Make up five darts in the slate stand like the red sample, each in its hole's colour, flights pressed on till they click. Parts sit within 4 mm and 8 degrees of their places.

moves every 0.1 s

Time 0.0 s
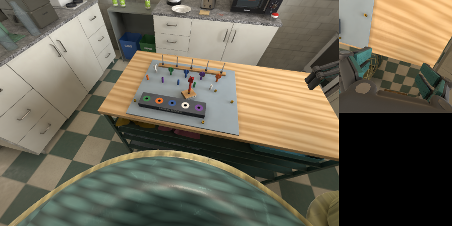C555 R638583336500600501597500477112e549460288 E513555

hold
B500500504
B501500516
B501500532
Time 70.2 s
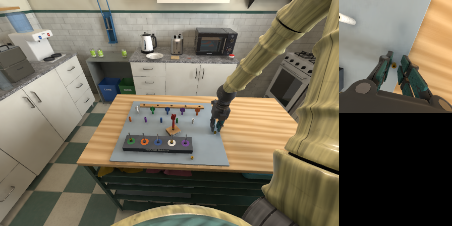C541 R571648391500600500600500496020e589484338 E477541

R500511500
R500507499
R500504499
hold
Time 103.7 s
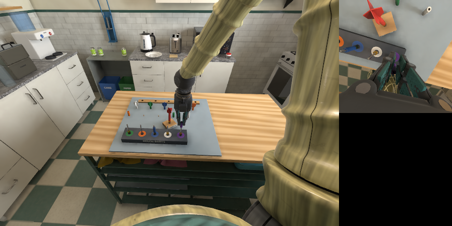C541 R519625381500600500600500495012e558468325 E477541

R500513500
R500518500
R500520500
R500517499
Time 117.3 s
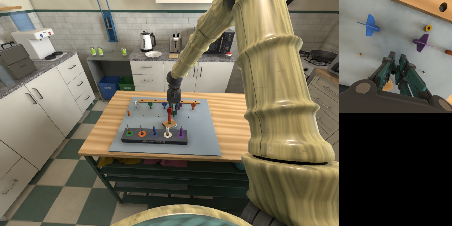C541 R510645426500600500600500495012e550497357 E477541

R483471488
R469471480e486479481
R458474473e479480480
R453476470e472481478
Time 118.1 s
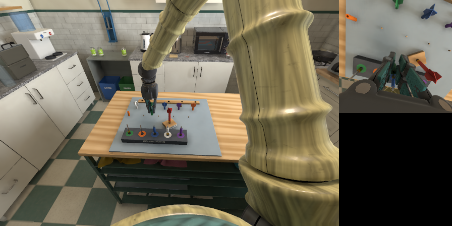C541 R475624404500600501600500495012e529480339 E477541

R450486468e472492480
R455487471e475493482
R461489474e479495485
R468492479
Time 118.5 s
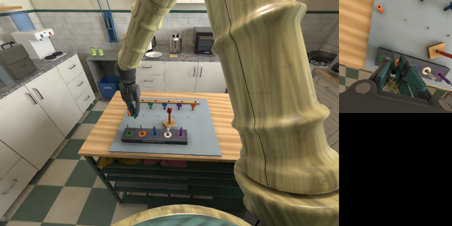C541 R455618390500600501600500495012e517477330 E477541

R475494484
R483496490
R490498494
R496499497
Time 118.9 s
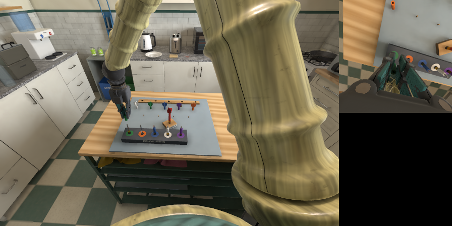C541 R447616385500600500600500495012e512476327 E477541

hold
hold
hold
hold
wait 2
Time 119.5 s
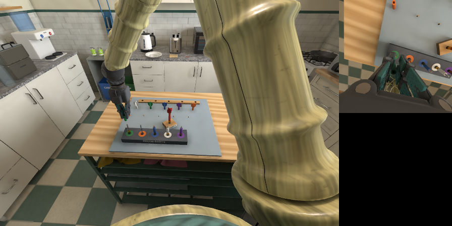C541 R447616385500600500600500495012e512476327 E477541

R501508498
R501515497
R500515498
R499511500
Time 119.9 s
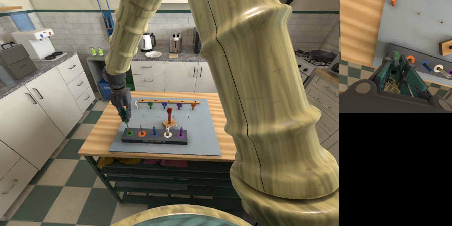C541 R447621384500600500600500495012e511478328 E477541

R500509500
R500507500
R500504500
hold
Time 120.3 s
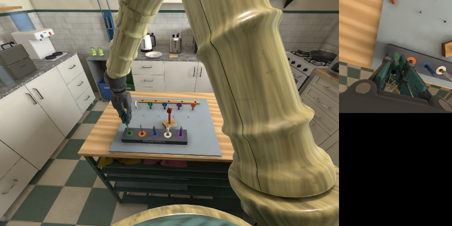C541 R447624384500600500600500495012e509480329 E477541

R500500499
hold
hold
R500506500
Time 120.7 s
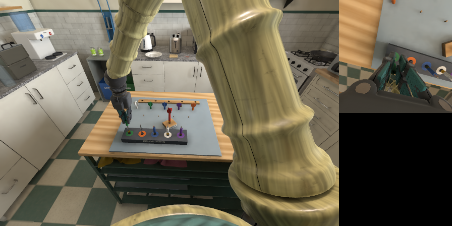C541 R447625384500600500600500495012e509480329 E477541

R500512500
R499518500
R499520500
R500518499
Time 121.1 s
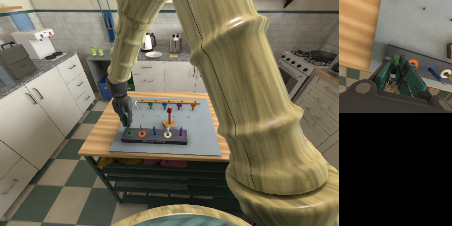C541 R447632384500600500600500495012e506483332 E477541

R500513499
R500508500
R500504500500500500513
hold
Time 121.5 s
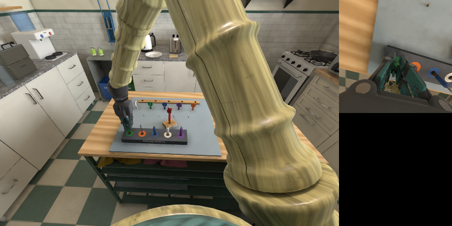C541 R447636384500600500600500495018e504486334 E477541

hold
hold
hold
hold
R500492500e506497499
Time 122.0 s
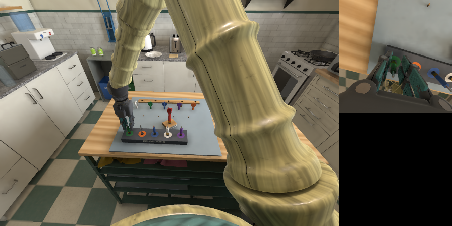C541 R447636384500600500600500495025e504485334 E477541

R500485501e509493497
R500484508500501500500
R499488518500503500515
R499494533500507500500
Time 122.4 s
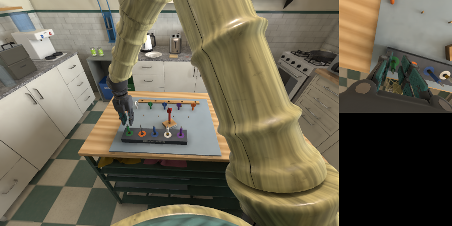C541 R447630388500600500600500493029e507484334 E477541

R498498546500512500500
R498501555500516500500
R498503560500519499500e492528524
R497505561500521500500
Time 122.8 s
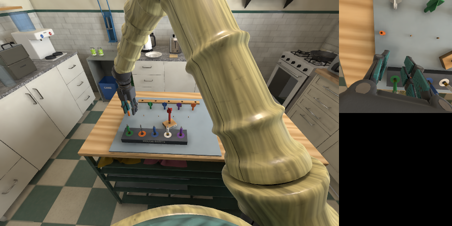C541 R446629408500600500597500474040e505493343 E477541

R498506560501523500500
R498506554501523500500
R497506545501521500500
R498505537501518500500
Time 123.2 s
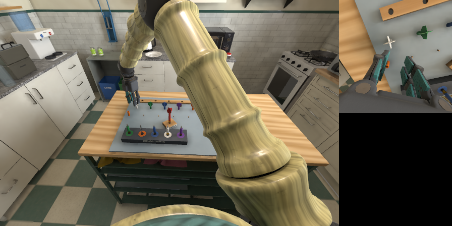C541 R445632435500600499580499440040e499508352 E477541

R499504529501515500500
R500503519502510500500
R499501511501505500500
R499500505501502500500
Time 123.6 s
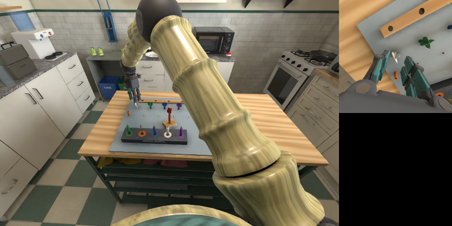C541 R445633445500600499569499428040e497515356 E477541

R500500501
hold
hold
hold
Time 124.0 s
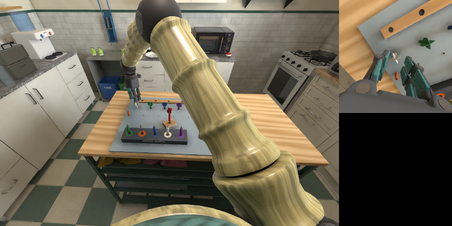C541 R445633445500600500569500427040e497515356 E477541

hold
R500506499500502500494
R500512499500503500500
R499517499
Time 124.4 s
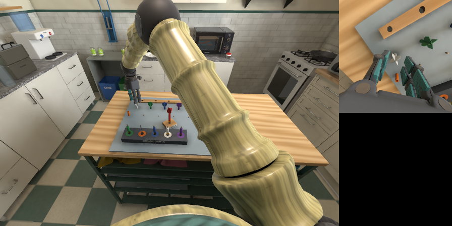C541 R445637445500600500567500426040e496516356 E477541

R499519500
R500517500
R500513500
R500508499
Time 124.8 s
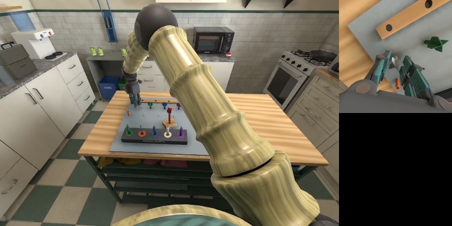C541 R445644445500600500567500426034e495520358 E477541

R500505499
hold
hold
R500499500500500500466
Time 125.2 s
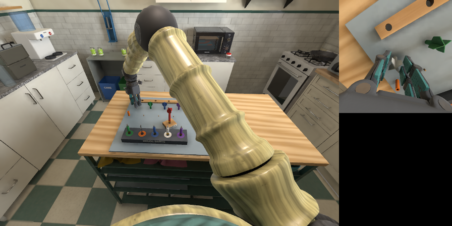C541 R445645445500600500567500426034e495521358 E477541

hold
hold
hold
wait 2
R500491500e504495500
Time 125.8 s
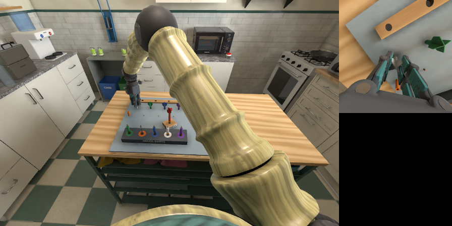C541 R445644445500600500567500426023e495521358 E477541

R501481499
R506472493
R512468485
R521467473
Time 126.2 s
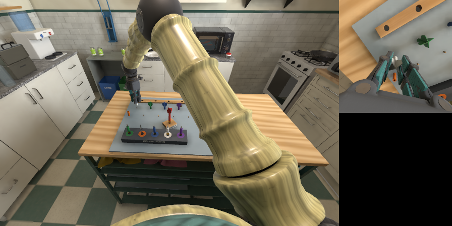C541 R447634442500600500567501426023e498511354 E477541

R530470463
R536475457
R538479455e526456472
R539483454e527460473
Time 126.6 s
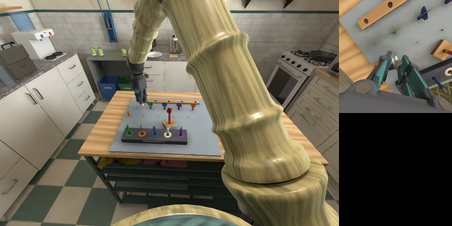C541 R462623424499600501567501426023e508490342 E477541

R539485453e526463471
R539487453
R540488453
R539490454
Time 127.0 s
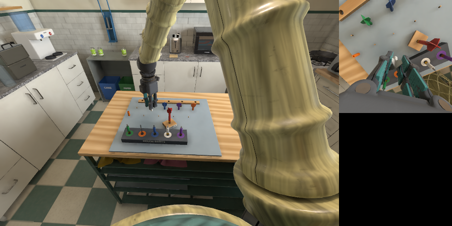C541 R480617404499600501567501426023e519475328 E477541

R538491454
R534493459e524479474
R530494464
R525496471499499499500
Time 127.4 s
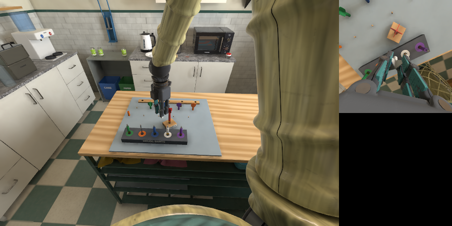C541 R493614387499600501567501426023e530465315 E477541

R519497478
R512498485
R507499491
hold
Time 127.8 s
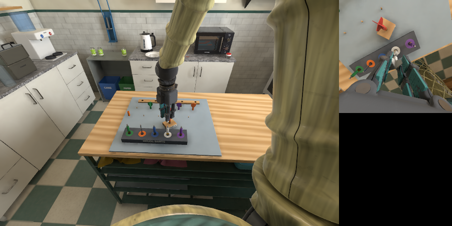C541 R501613378500600500568500426023e533461310 E477541

hold
R500500500
hold
hold
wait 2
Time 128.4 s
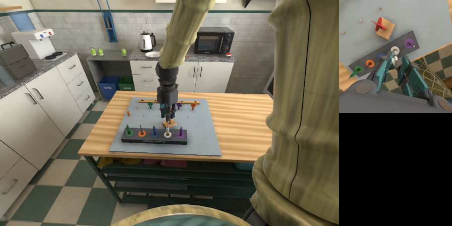C541 R501613378500600500567500426023e533461310 E477541

R499507499
R499514499
R499515499
R500511499
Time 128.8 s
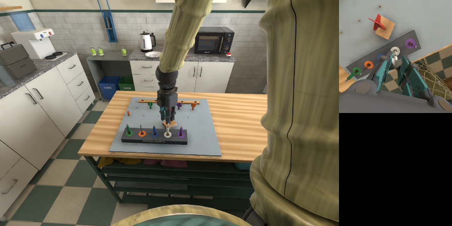C541 R501617378500600500567500426023e531463313 E477541

R500509499
R500507499
R500504500
hold
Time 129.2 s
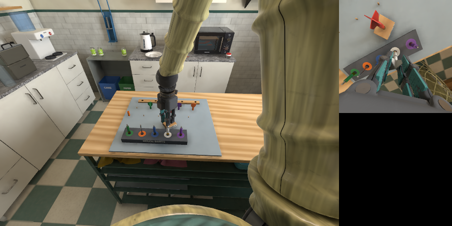C541 R501620378500600500567500426023e530464315 E477541

R500501500
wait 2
R499504500
R500508500
R500510499
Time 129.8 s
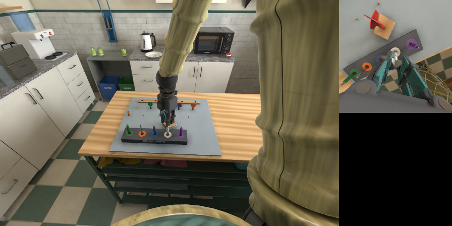C541 R501622378500600500567500426023e530465317 E477541

R500508500
R500508500
R500507500
hold
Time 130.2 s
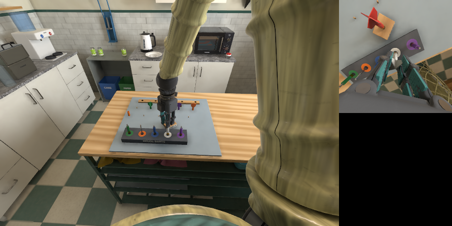C541 R501624378500600500567500426023e529466318 E477541

hold
R500501500
R500497500
R500495500
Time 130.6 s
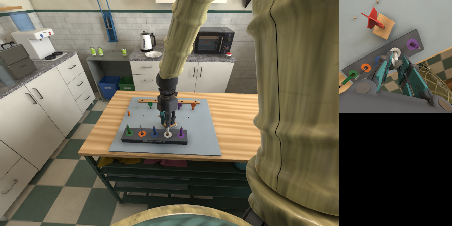C541 R501623377500600500567500426023e529466317 E477541

R500495500
hold
R500499500
hold
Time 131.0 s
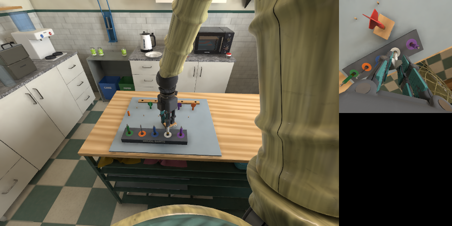C541 R501622378500600500567500426023e530465316 E477541

hold
R499502499
R499505499500500500514
R500504500
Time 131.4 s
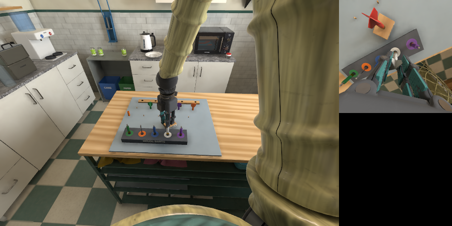C541 R501623378500600500567500426025e529466317 E477541

hold
hold
hold
hold
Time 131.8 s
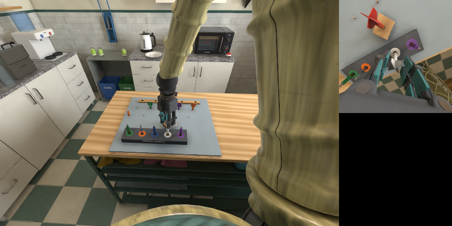C541 R501623378500600500567500426038e529466317 E477541

R499492500e506496496
R500484501
R502479505
R504478513500500500503
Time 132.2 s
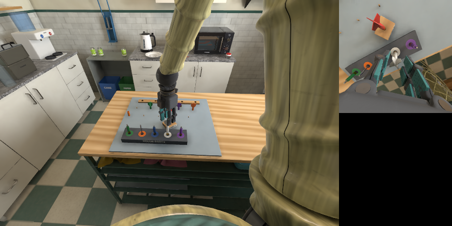C541 R501618379500600500567500426038e532463314 E477541

R507483528
R511492542
R515502551
R516509556e511521538
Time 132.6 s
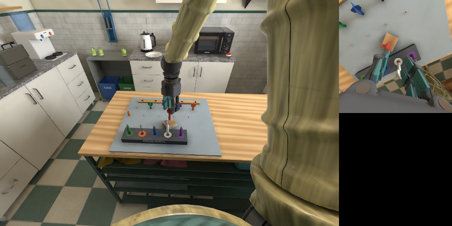C541 R506613396500600500567500426041e537467321 E477541

R515515557
R516518556
R515521554
R515522551501501500500
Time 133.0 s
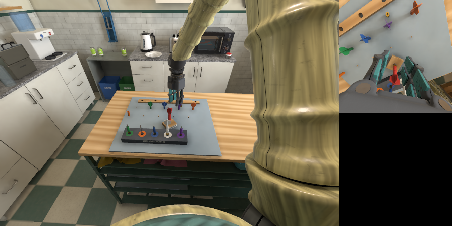C541 R513621420500600499567499426041e541479339 E477541

R513522546
R511521539
R508518531e506524523
R505515522
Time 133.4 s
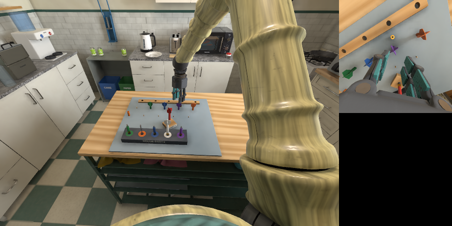C541 R519630438500600499567499426041e543491353 E477541

R503512512
R501508506
R500503502
hold
